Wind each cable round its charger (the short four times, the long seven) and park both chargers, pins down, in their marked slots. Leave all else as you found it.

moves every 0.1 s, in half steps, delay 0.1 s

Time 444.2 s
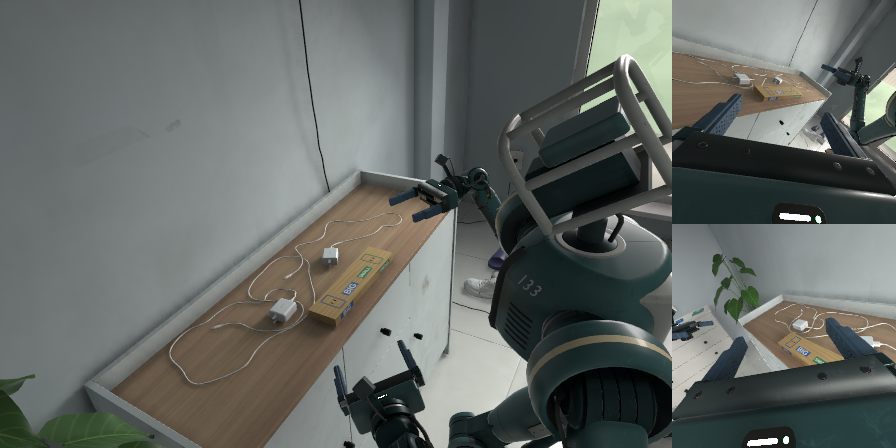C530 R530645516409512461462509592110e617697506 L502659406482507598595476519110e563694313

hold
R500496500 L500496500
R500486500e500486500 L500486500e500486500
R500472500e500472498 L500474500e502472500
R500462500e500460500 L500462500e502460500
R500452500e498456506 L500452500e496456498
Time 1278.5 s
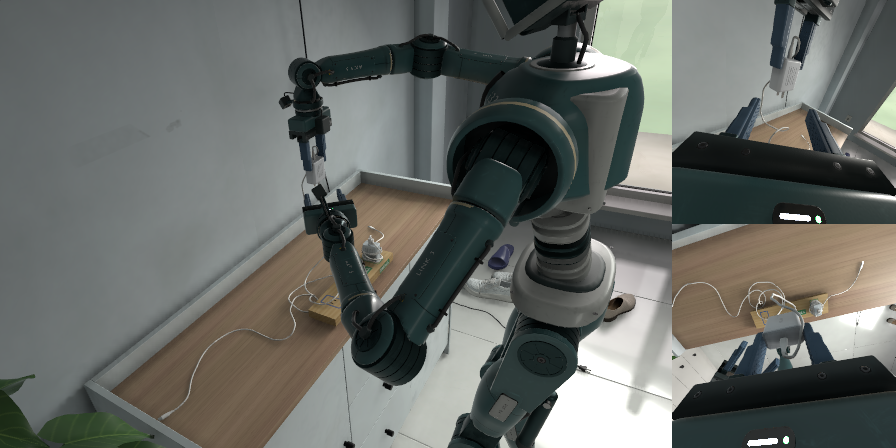C530 R479613522500600500535500594050e550561545 L483626502483501599599500517064e509622375

R500498500500388500500
R500500500500388500500
R500500500498388498500
R500500500498388498500
R500500500500388500500
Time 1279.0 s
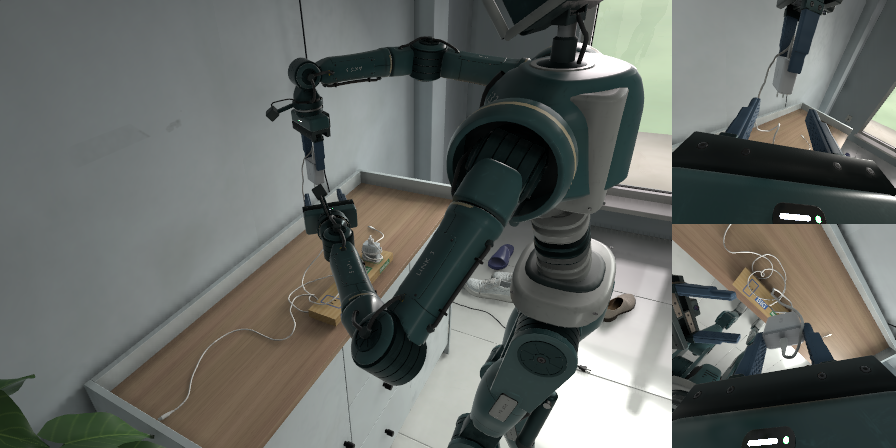C530 R479613522500600500444500583050e550562545 L483626502483500599599500517064e509622375

R500498500500388500500
R500498500500390500500
R500500500498388500500
R500500500498390498500
R500498500500390498500
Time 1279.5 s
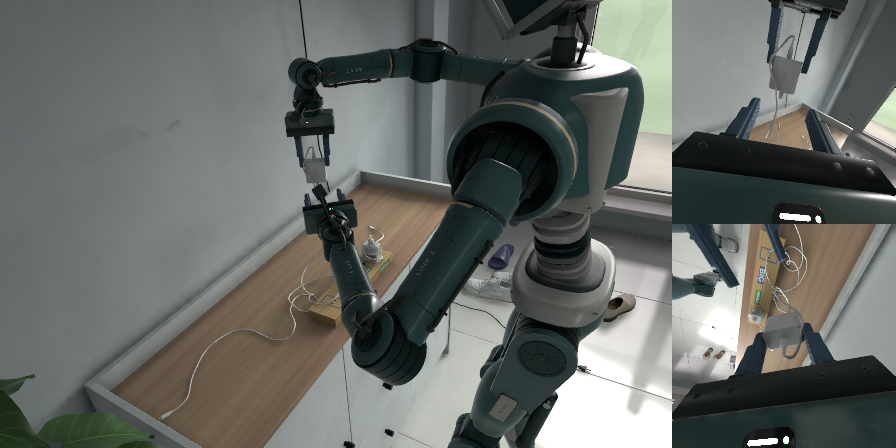C530 R479613522500600500401500483050e550563545 L483626502483500599599500517064e509622375

R500498498500388500500
R500500500500388500500
R500500502500388498500
R500500500500388498500
R500500498500386500500
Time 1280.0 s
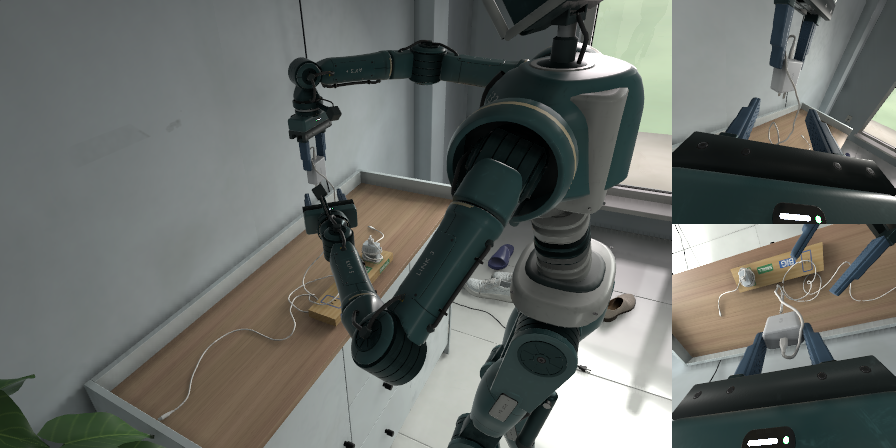C530 R479613522500600500455500411050e550564545 L483626502483500599599500517064e509622375

R500500500500410500500
R500498500500454500500
R500498500
R500498500500498500500
hold
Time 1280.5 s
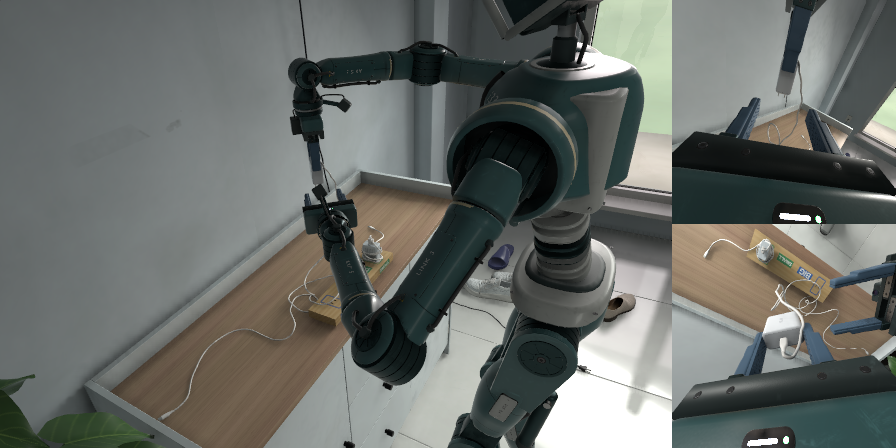C530 R479613522500600500517500401050e550565545 L483626502483500599599500517064e509622375

hold
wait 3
L497500518500500500492
L492500539
R500500500 L489500557
L488500569500500500496
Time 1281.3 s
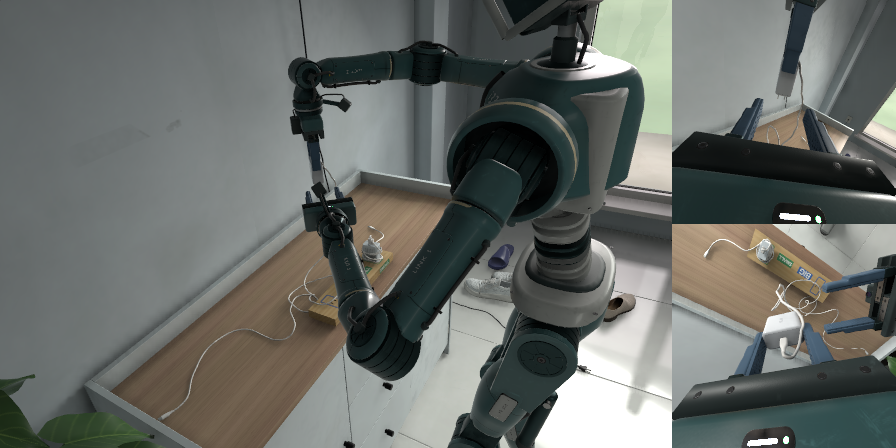C530 R479612522500600500517500401050e550564545 L482626506483500599599500517056e507622378

L488500567
L491500559
L493500544
L496500530
L497500514
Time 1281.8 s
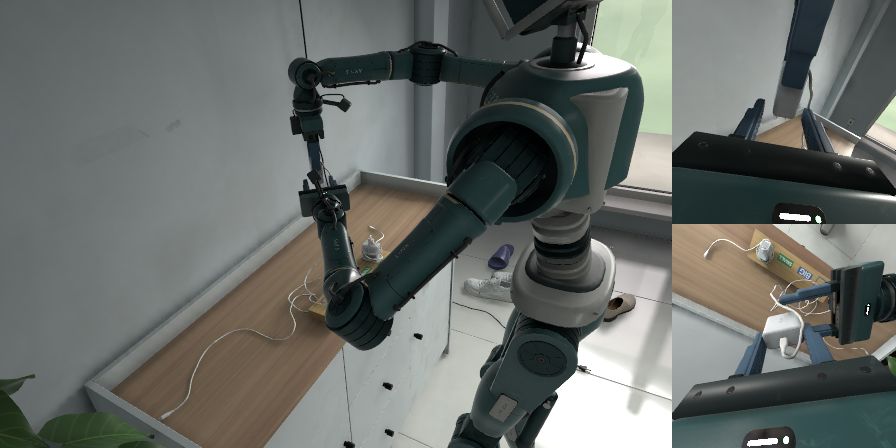C530 R479613522500600500517500401050e550564545 L480626523483500599599500517052e500623394

L500500504
hold
L500500498500500500460
L500500500500500500460
L500500500500500500460
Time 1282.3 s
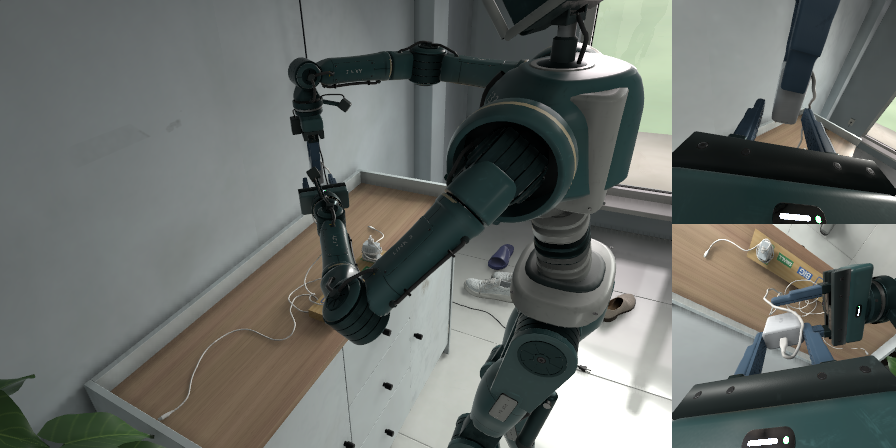C530 R479613522500600500517500401050e550565545 L479626525483500599599500517052e499622396

L500500500500500500460
L500500500500500500465
hold
hold
hold
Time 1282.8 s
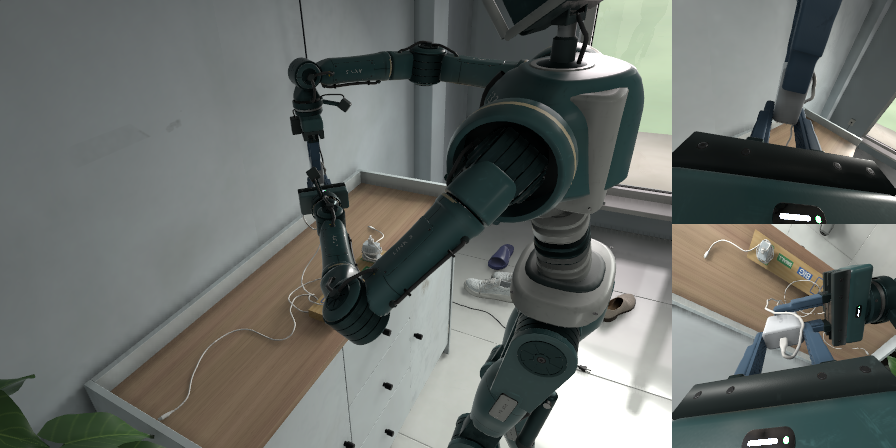C530 R479613522500600500517500401050e550565545 L479626525483500599599500517028e499622396

R500500500500500500536
hold
hold
hold
hold
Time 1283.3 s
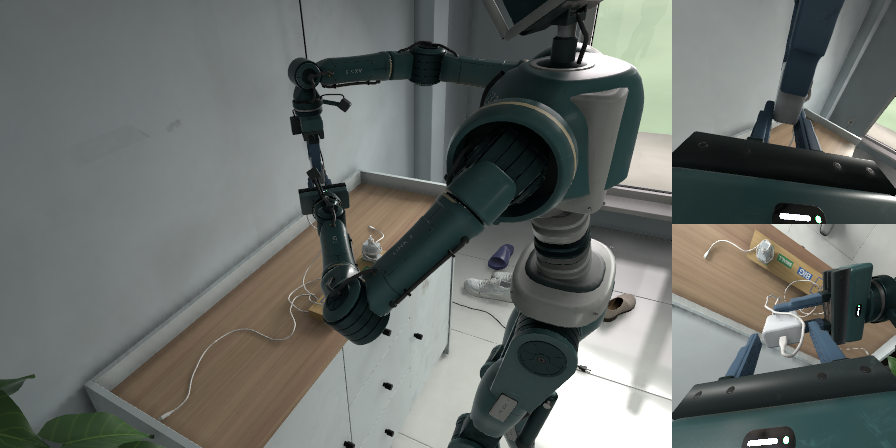C530 R479613522500600500517500401071e550565545 L480626525484501599599500516028e499622396

hold
hold
R500500500500532500500
R500500500500578500500
R500498500500606502500
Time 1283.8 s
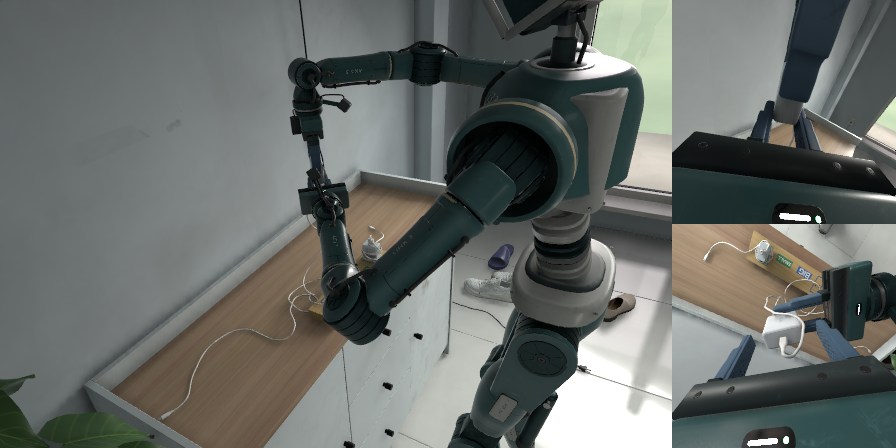C530 R479613522500600500499500400086e550564545 L479626525483500599599500517028e499622396

R500498500500610502500
R500500500500610500500
R500502500500610500500
R500500500502612500500 L500498500500498500500
R500500500502614500500e504488498 L500498500500494500500
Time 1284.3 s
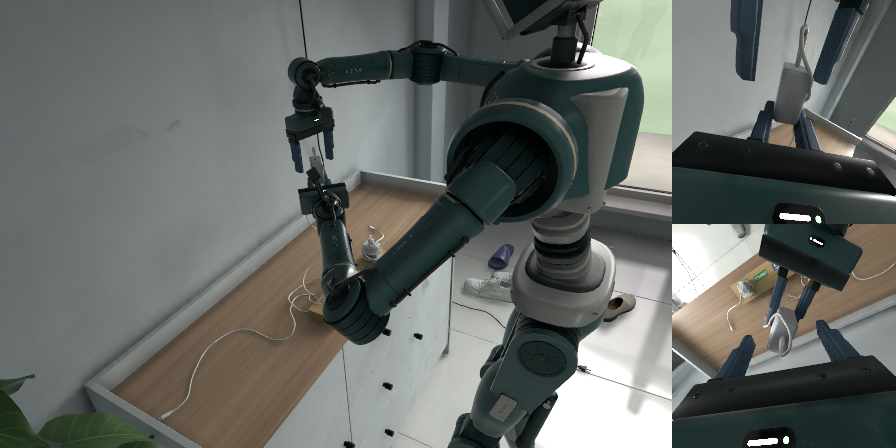C530 R479613522500600500413500450086e550564545 L479626525483501599599500517028e499622396

R500500500500612502500 L498500500500490500500
R500500500500612502500 L498500500500488500500
R500500500500612502500 L500498502500488500500
R500500500500610500500 L500498500500486500500
R500500500500610500500 L500500500500486500500
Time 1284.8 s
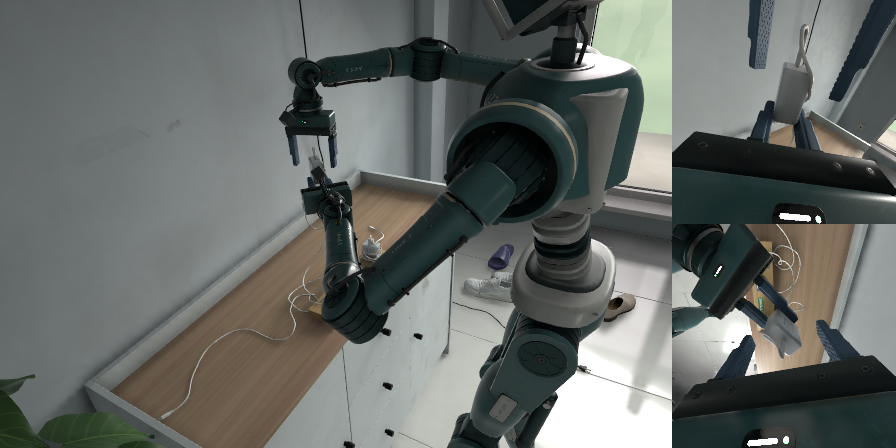C530 R479613522500600500409500541086e550562545 L479626525475501597597500525028e498622396

R500500500502612500500 L498502500500486498500
R502500500502612502500 L498500500500488498500
R502500500500612502500 L500498500500488500500
R500500500500612500500 L500498502500486500500
R500500500500612500500 L500500502500486500500
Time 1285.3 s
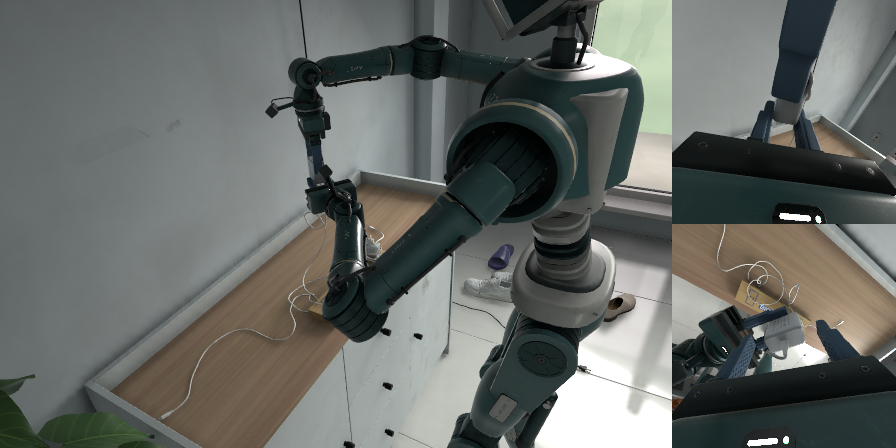C530 R479613522500600500489500599086e550561545 L479626525463501593593500537028e499623398

R500500500502610500500 L498500500500486500500
R500498500502612502500 L500500500502486500500
R500500500500612502500 L500500500502486500500
R500500500500612500500 L498498500500486500500
R500500500500612500500 L498498500500488500500
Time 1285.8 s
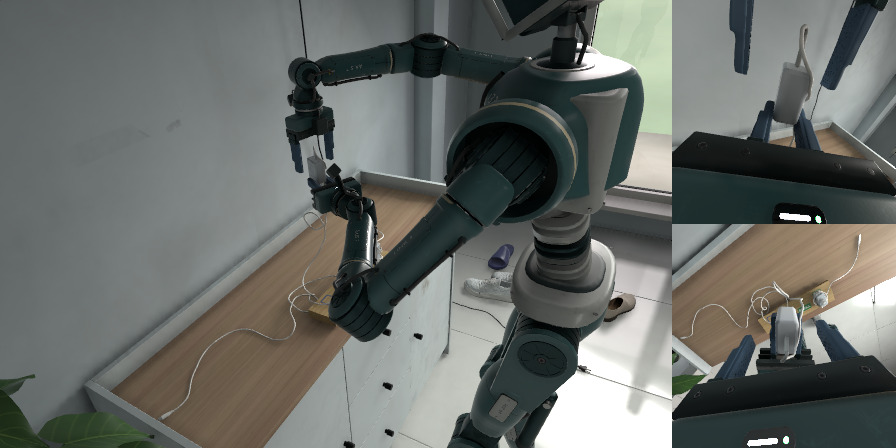C530 R479612522500600500581500559086e550559545 L479626525451500587587500549028e501627402

R500500500502612500478 L498500500500490500500
R502500500502612500500
R500500500500612502500
R500500500500612502500e502486498
R500500500500610500500
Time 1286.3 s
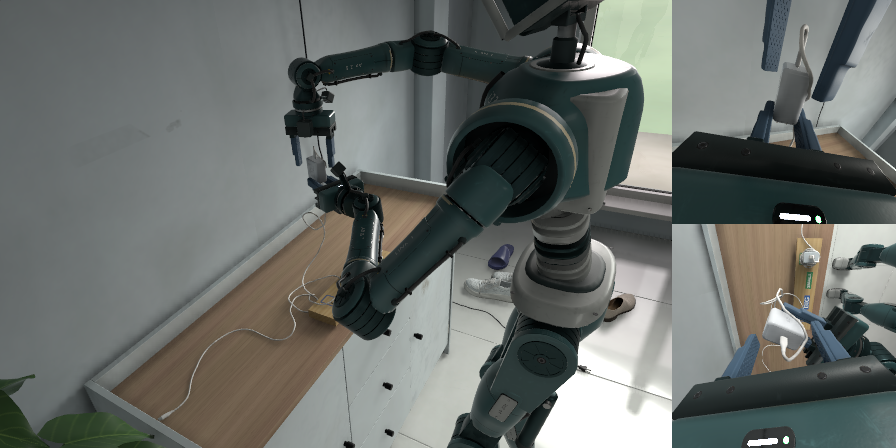C530 R479613522500600500586500449064e551557544 L478626525445501583583500555028e502628404

R500500500500576500500
R500500500500532500500
R500500500500508500500
hold
hold
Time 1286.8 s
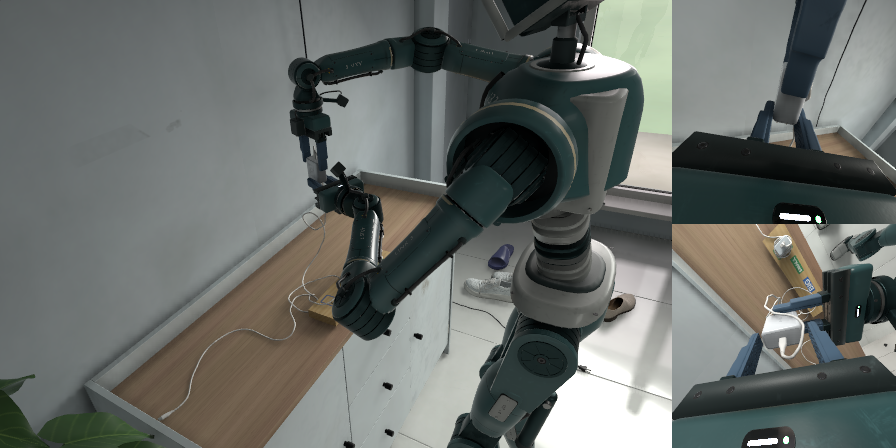C530 R479613522500600500555500417064e551556544 L478626525445501584584500555028e502628404

R500500500500498500460
R502500500500498500460
R502500500500500500460
R500500500500500500460
R500500498500500500490
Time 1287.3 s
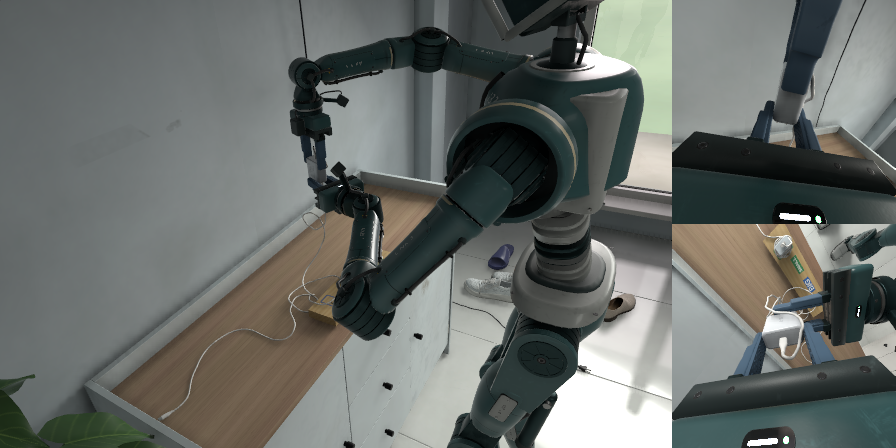C530 R479612522500600500556500417050e551556544 L479626525445500584584500555028e502628404

R500500498500500500490
R500500498500500500490
hold
hold
hold
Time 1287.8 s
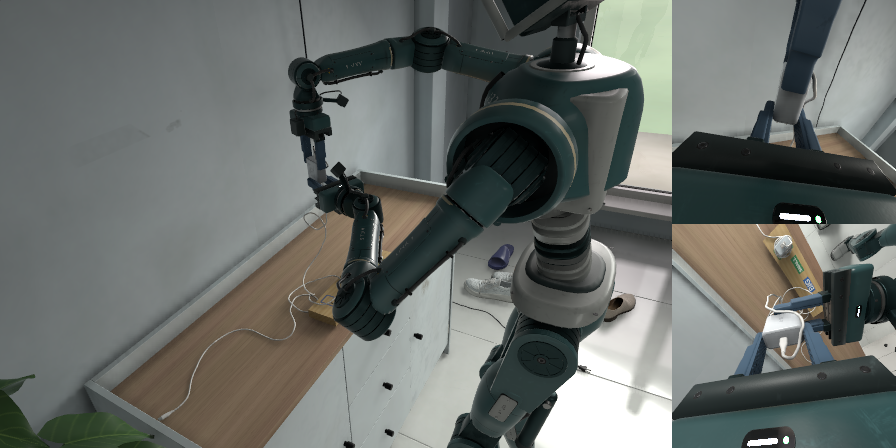C530 R479612522500600500556500417050e551556543 L478626525445500584584500555028e502628404

hold
L500500502500500500524
hold
hold
hold
hold
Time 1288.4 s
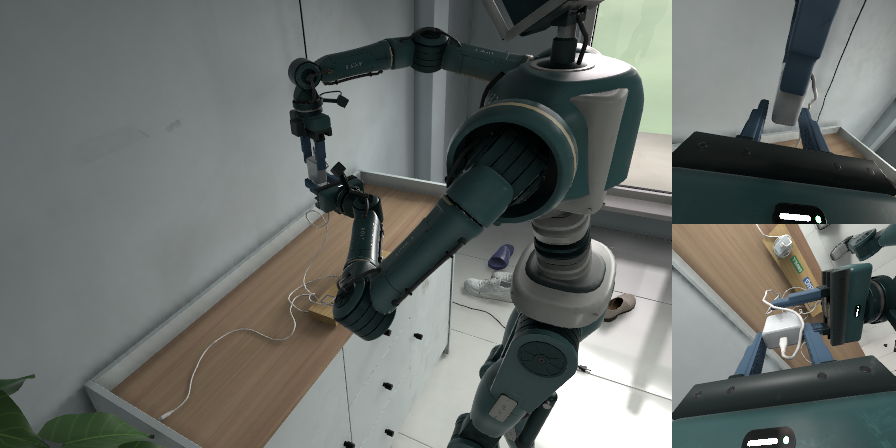C530 R479613521500600500556500417050e550556543 L478626525445500584584500555051e502628404

hold
L502500496500500500512
L511500483
L522500467
L531498452
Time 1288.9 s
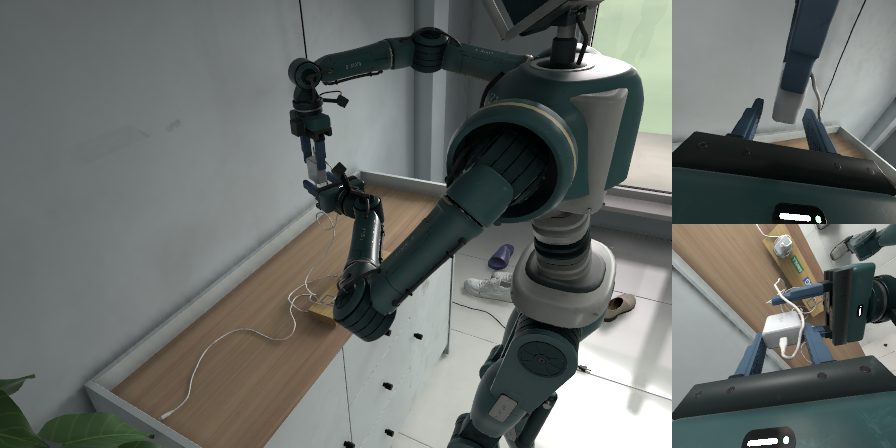C530 R479613522500600500556500417050e550556544 L480626523445500583583500555064e503628400

R502498500500486500500 L531498444500504500500
R500500500500444500500 L521500447500516502500
R500500500500408498500 L507500456500528502500
R500500500500390498500 L498500462500536500500
R500498500500388500500 L492500468500536500500
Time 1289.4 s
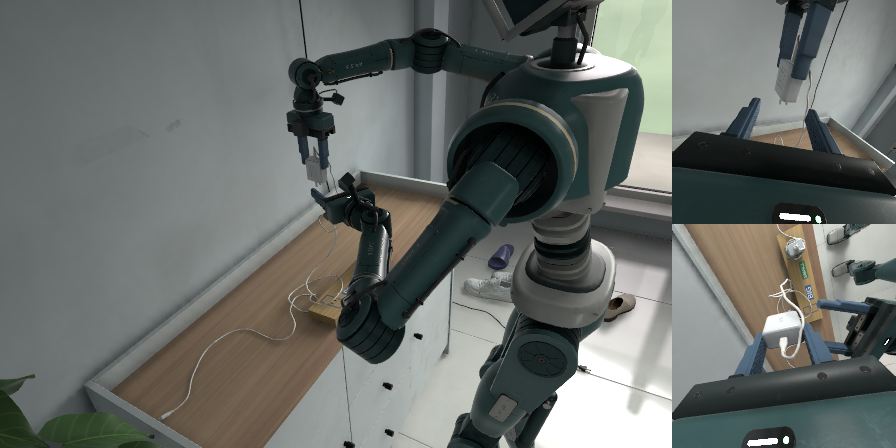C530 R479613522500600500582500443050e550557544 L485626510454500589589500546064e503624386

R500498500498388500500 L492502472500532502500
R500500500498388500500 L493502476500528500500
R500500500500390500500 L495502482498522500500
R500498500500390500500 L495502488498514500500
R500498500500388498500 L498500494
